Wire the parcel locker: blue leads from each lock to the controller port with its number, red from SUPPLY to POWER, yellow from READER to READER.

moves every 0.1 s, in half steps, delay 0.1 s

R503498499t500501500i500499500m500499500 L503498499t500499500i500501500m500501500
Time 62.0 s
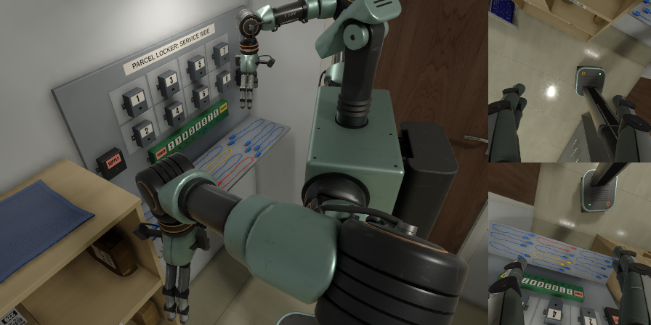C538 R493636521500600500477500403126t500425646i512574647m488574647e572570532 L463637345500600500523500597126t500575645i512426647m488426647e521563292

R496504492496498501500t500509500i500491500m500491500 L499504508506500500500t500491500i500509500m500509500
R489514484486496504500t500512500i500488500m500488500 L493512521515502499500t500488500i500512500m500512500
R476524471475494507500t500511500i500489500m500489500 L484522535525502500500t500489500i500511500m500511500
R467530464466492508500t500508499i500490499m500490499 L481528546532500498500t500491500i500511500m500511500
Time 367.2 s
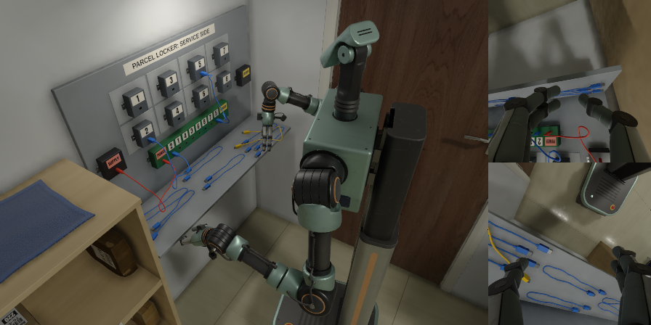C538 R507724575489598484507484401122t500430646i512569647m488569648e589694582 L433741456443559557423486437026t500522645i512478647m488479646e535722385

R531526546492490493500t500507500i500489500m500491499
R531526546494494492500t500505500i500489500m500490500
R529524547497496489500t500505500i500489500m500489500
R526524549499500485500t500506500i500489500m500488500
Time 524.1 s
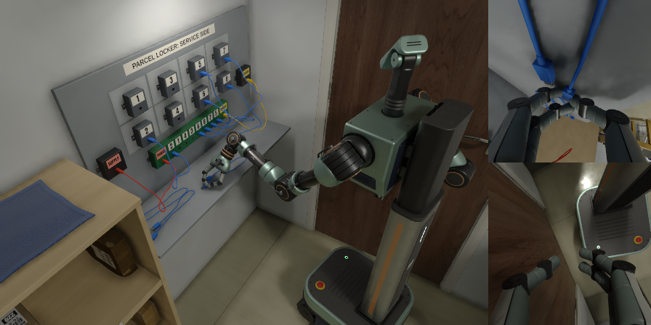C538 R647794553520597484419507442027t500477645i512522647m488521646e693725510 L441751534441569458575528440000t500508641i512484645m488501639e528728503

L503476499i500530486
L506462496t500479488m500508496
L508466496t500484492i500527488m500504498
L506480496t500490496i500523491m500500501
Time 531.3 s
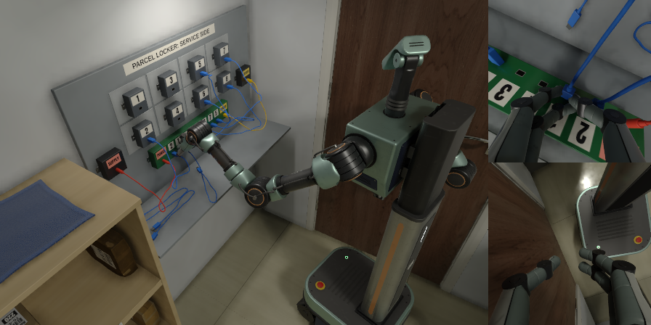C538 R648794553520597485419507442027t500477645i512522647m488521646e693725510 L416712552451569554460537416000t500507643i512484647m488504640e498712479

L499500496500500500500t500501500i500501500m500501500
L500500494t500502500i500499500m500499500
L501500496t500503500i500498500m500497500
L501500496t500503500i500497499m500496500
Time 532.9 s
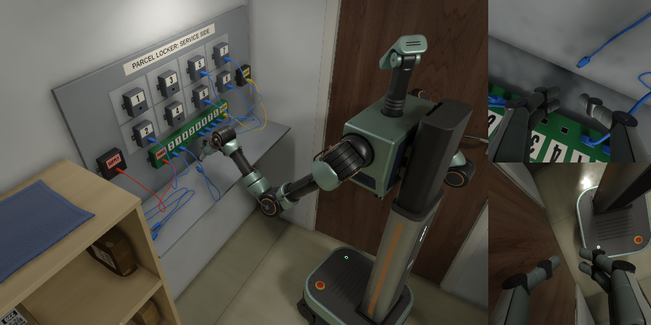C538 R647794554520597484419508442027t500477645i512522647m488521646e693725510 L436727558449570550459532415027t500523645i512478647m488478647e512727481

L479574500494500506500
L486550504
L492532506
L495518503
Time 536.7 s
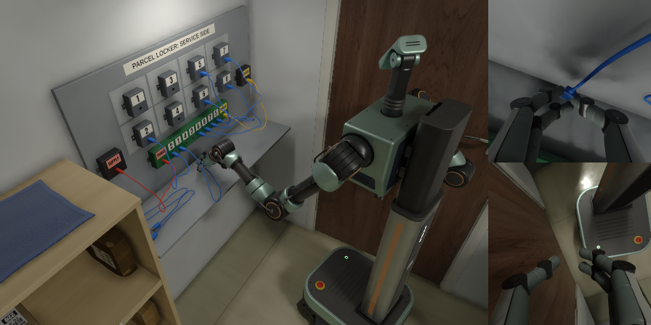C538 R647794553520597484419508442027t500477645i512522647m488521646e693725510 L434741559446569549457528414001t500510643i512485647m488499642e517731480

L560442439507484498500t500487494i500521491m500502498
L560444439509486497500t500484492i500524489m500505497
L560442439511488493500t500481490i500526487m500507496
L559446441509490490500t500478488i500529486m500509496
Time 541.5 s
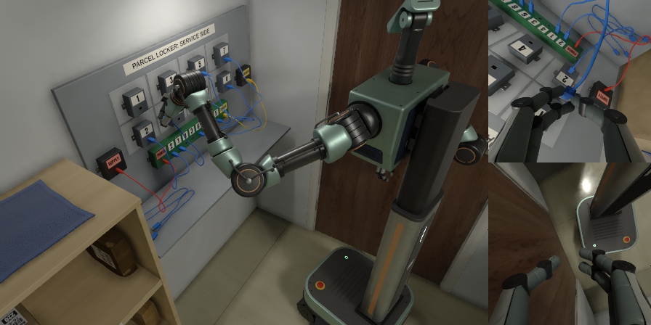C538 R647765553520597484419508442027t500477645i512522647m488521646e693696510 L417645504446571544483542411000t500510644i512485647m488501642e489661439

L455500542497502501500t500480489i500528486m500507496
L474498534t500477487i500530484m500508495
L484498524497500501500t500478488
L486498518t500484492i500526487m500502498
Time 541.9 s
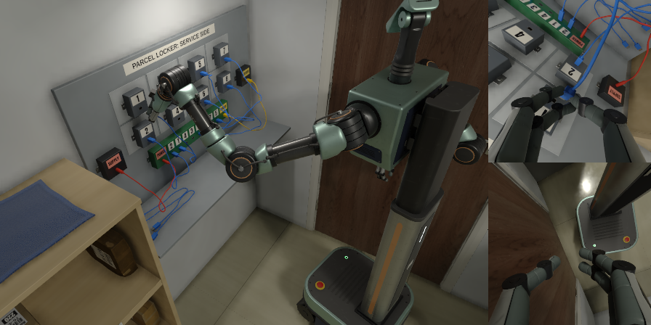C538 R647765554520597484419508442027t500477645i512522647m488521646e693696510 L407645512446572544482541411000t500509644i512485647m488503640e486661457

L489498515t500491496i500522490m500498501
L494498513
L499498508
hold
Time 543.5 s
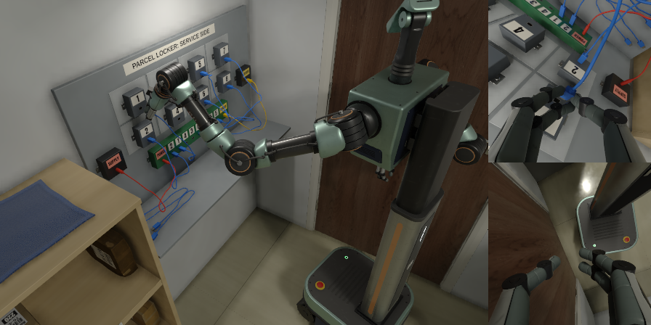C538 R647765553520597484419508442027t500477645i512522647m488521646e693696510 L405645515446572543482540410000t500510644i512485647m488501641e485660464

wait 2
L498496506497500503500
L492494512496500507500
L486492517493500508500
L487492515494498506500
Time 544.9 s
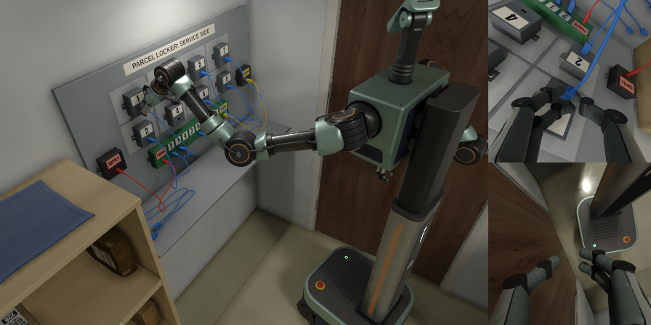C538 R647765553520597484419508442027t500477645i512522647m488521646e693696510 L400644519442572539480534408000t500511645i512486647m488501641e485657472

Lt500478488i500528485m500507496
Lt500475486i500531483m500509495
Lt500473483i500533481m500510493
Lt500472482i500534480m500511493
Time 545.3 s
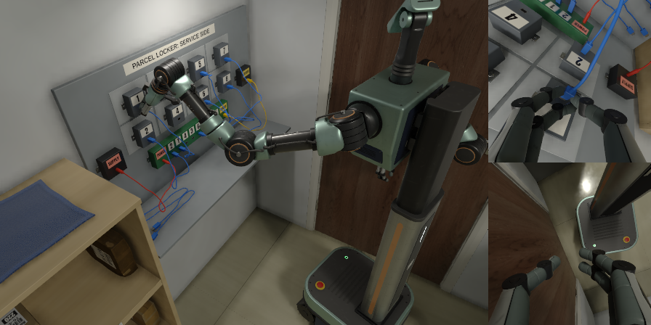C538 R647765553520597484419508442027t500477645i512522647m488521646e693696510 L399644519442572539480534408000t500510644i512486646m488504640e485657473

Lt500471482i500535480
L494500504t500472483
L491502508
L487504508
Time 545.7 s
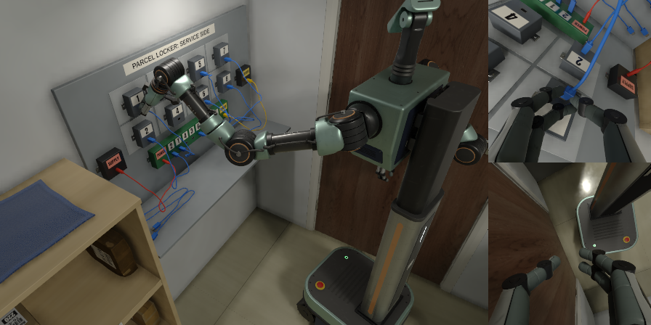C538 R647765553520597484419508442027t500477645i512522647m488521646e693696510 L399644520442571539480534408000t500509644i512485647m488505639e485657473

L487504508
L484506510502500501500
L481508513
L481508513
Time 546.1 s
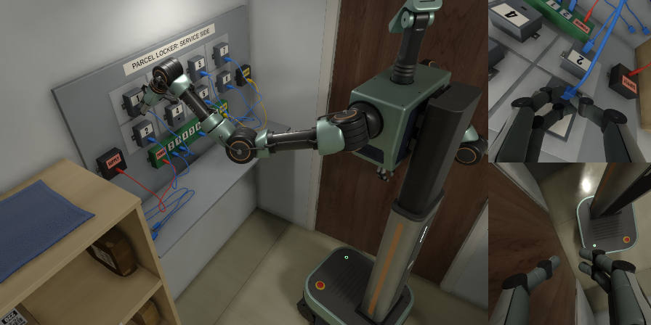C538 R647765553520597484419507442027t500477645i512522647m488521646e693696510 L398644520442571540480535408000t500509644i512486646m488505639e485656474

L479510514t500470479i500531484
hold
hold
hold
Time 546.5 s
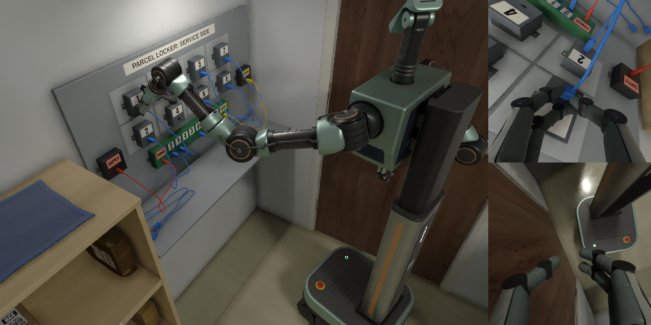C538 R647765553520597484419507442027t500477645i512522647m488521646e693696510 L397645521442571540480535408000t500508643i512485646m488505639e485655475

hold
L495502503t500484492i500517494m500505497
L501498496500498500500t500500501i500501500m500501500
L503498497t500502500i500499500m500499500
L503498497t500503500i500498500m500497500
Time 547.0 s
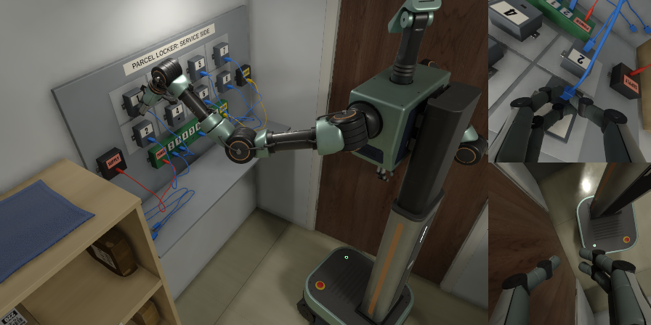C538 R647765553520597484419508442027t500477645i512522647m488521646e693696510 L397644521442571540480535408000t500509643i512484647m488504640e485656474

L503498497500500500500t500503499i500497499m500496500
L506498496t500508500i500493499m500485503
L508494494t500509501i500493499m500481505
L513488492t500508502i500495500m500481506
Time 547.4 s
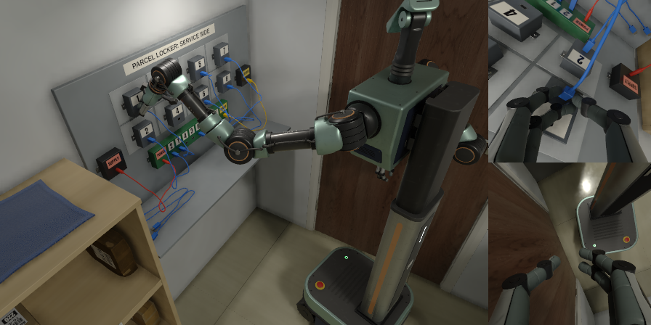C538 R647765554520597484419508442027t500477645i512522647m488521646e693696510 L397645520443572540480535408006t500513643i512480647m488500640e485656474

L526476483t500505501i500501500m500487504
L542462474t500503501m500492502
L562452459500498500500m500495501
L579452446497496501500m500497501
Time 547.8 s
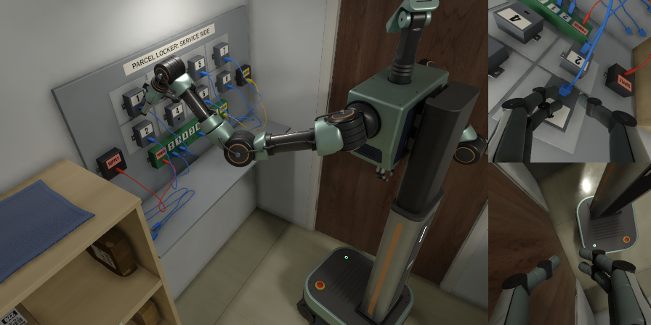C538 R647765554520597484419508442027t500477645i512522647m488521646e693696510 L402641517442572540480535408025t500521645i512477646m488482646e485657470

L591472441491494503500
L594498442484490505500
L591526446481484506500
L586548448480482508500
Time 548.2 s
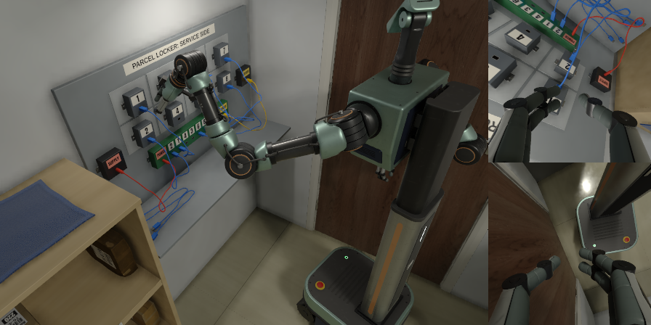C538 R647765553520597484419508442027t500477645i512522647m488521646e693696510 L419635505438572533484529406026t500522645i512478646m488479647e485660457

L581566451480480508500t500501500
L576572455482480509500
L572580460482478509500
L567584463482476511500
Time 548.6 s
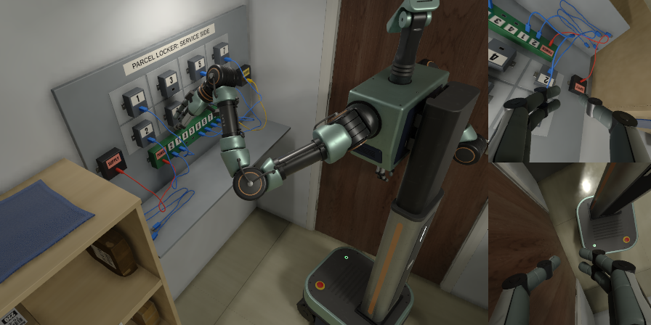C538 R647765553520597484419508442027t500477645i512522647m488521646e693696510 L434647495430570513496515401027t500522645i512478646m488479647e492662433

L561588467482476515500
L554592471482480517500
L549594474484486511500
L542600474483488507500
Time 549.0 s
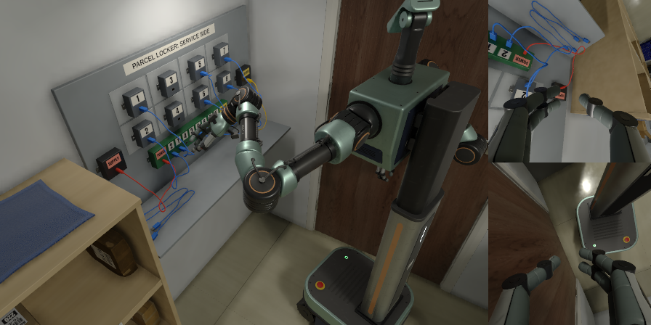C538 R647765553520597484419508442027t500477645i512522647m488521646e693696510 L447665487422562493511503401027t500523645i512478646m488479647e499651415

L536602472483488501500
L530608472487488496500
L514602471490486492500
L502604469492480491500
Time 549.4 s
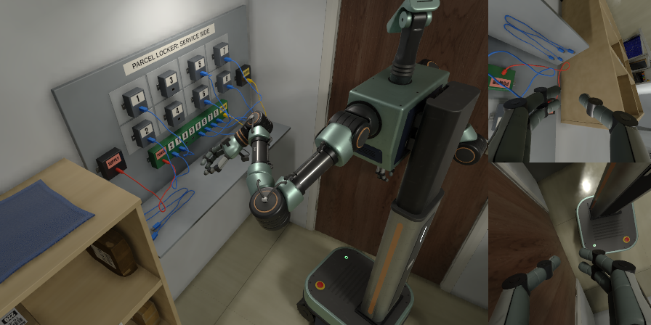C538 R647765553520597484419508442027t500477645i512522647m488521646e693696510 L454686481422559480519492402027t500523645i512478646m488479647e505671417

L481604475500474494500
L462600481508472496500
L445592488515470501500
L433584493518470504500
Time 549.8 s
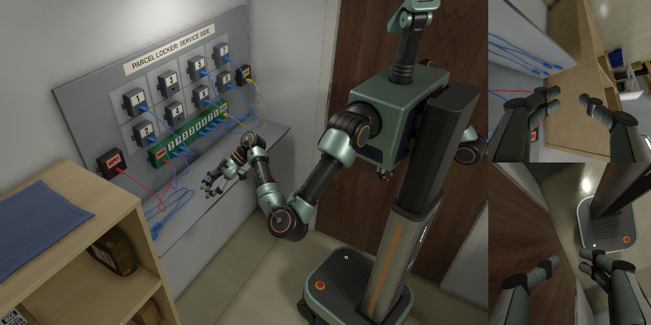C538 R647765553520597484419508442027t500477645i512522647m488521646e693696510 L450708476429562467535490407027t500523645i512478646m488479647e518693423

L424580501521470507500
L418576505525470508500
L415574508529472509500
L415570508528474511500
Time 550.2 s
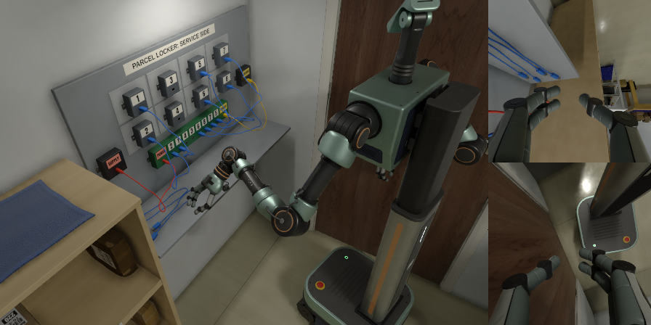C538 R647765553520597484419508442027t500477645i512522647m488521646e693696510 L435726475435565461554504416027t500523645i512478646m488479647e521702436

L413568503526478511500
L413564497525480508500
L415550485519486506500
L422534475511492504500
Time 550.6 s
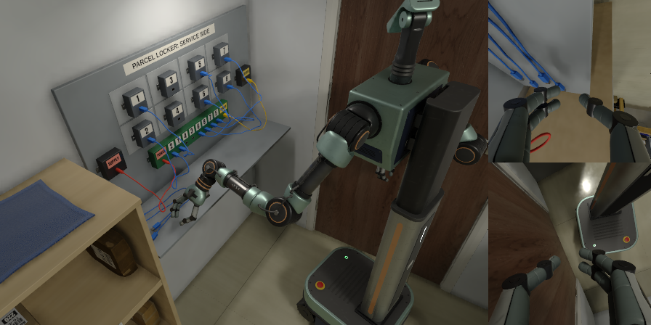C538 R647765553520597484419508442027t500477645i512522647m488521646e693696510 L418741476438569462567521429027t500523645i512478646m488479647e516703448

L438516471
L456502475503500503500
L469496479503500503500
L476496482
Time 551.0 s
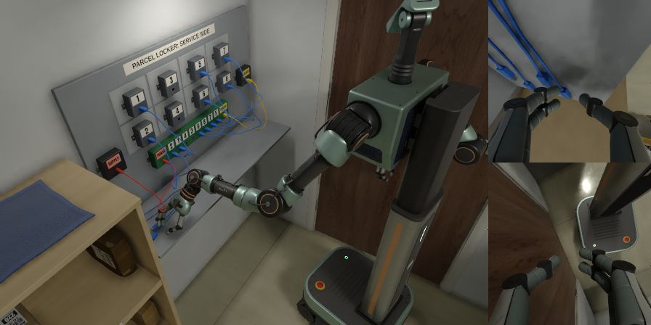C538 R647765553520597484419508442027t500477645i512522647m488521646e693696510 L405747471438570463569525432027t500523645i512478646m488479647e510699453

L483496486
L486496491
L493496496
hold
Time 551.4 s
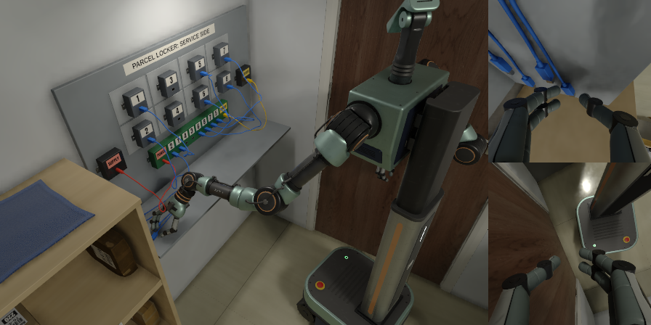C538 R647765553520597484419508442027t500477645i512522647m488521646e693696510 L401747469438570464569527433027t500523645i512478646m488479647e507697454

hold
hold
hold
L489502490500494500500t500501500i500499500m500499500
L476508482500488500500t500500501m500501500
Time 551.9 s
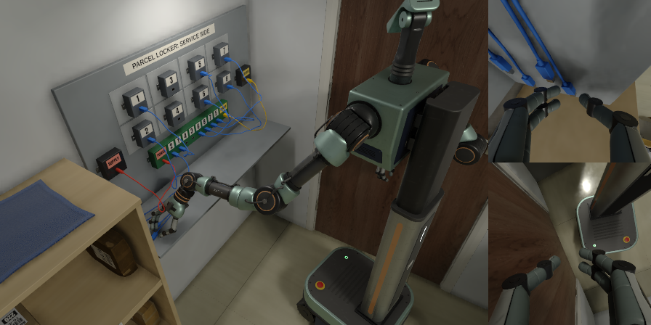C538 R647765553520597484419508442027t500477645i512522647m488521646e693696510 L400747468438570464569527433027t500523645i512478646m488479647e507696454

L481514487t500496499i500502499m500503499
L495520496t500497500i500503500m500503500
L503516499t500493498i500505499m500505499
L504510501t500483493i500514496m500514495
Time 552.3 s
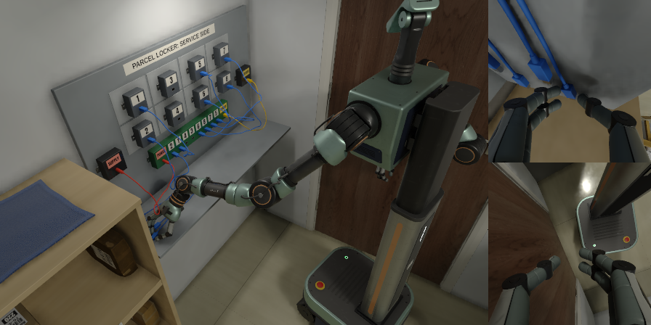C538 R647765554520597484419508442027t500477645i512522647m488521646e693696510 L397750466440569460573526436022t500520645i512480646m488481646e504694459

Lt500472485i500523491m500523490
Lt500476487
Lt500510505i500497502m500490504
L503504499i500496503m500490508
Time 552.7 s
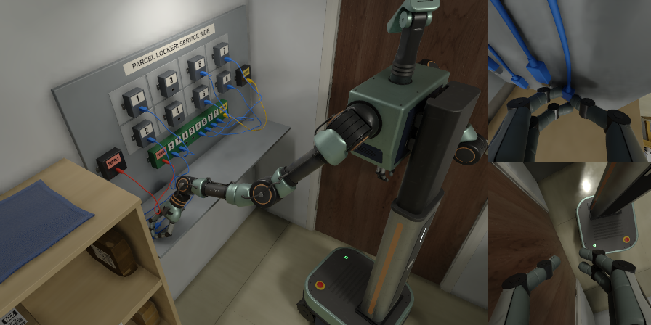C538 R647765553520597484419508442027t500477645i512522647m488521646e693696510 L397751466440569461572527436000t500509640i512484644m488500639e504694460

Lt500510504i500496502m500492507
Lt500506502
Lm500504500
Lm500505500
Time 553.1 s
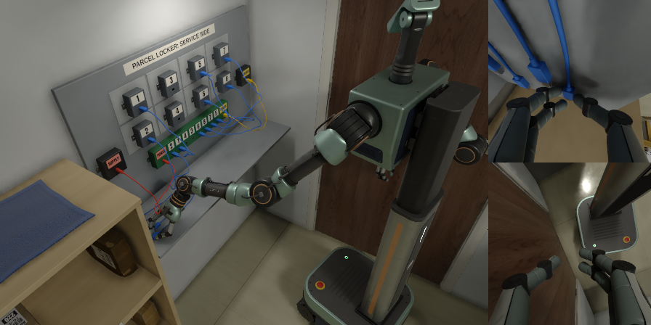C538 R647765554520597484419507442027t500477645i512522647m488521646e693696510 L397751466440569461572527436012t500514643i512480647m488490647e504694460

Lm500505500
Lt500504502m500502500
Lt500491497i500511496m500509495
Lt500478489i500522491m500518489
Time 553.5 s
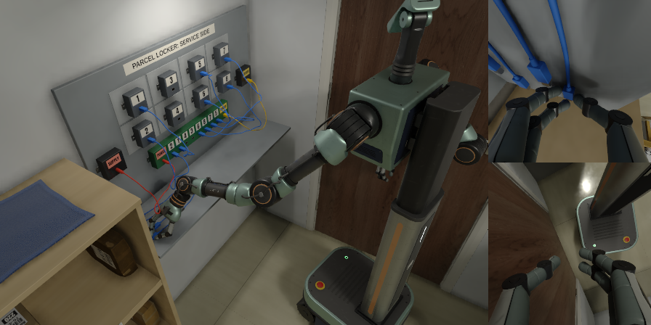C538 R647765554520597484419507442027t500477645i512522647m488521646e693696510 L397751466440569461572527436010t500514643i512480647m488494647e504694460

Lt500469481i500529486m500525484
L503502499t500474483m500518489
L504494499t500476485i500529487m500516491
L505482497t500477486
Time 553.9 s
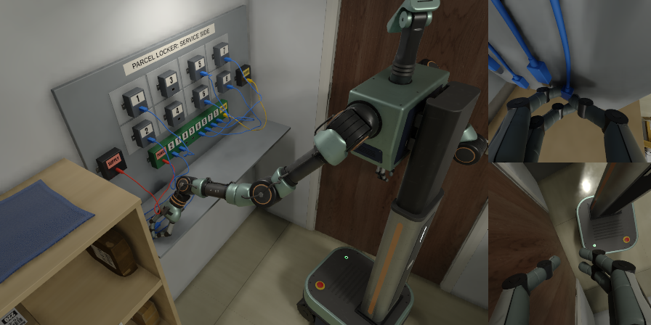C538 R647765554520597484419508442027t500477645i512522647m488521646e693696510 L397751466440569461572527436000t500507641i512483645m488504641e504694460

L506468496t500479488i500528488m500514493
L508462496t500484491i500524490m500510494
L507474498t500488495i500519493m500505497
Lt500493497i500514495m500502499
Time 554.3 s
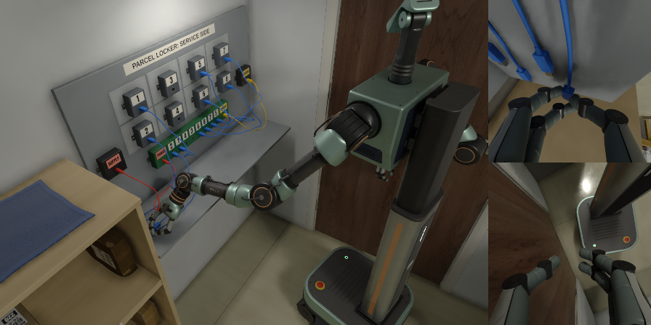C538 R647765553520597484419508442027t500477645i512522647m488521646e693696510 L398745466440570461572527436000t500508642i512483646m488504642e505694457

L503496499m500502499
Lt500490496i500515495m500504499
L506496502
L525496512
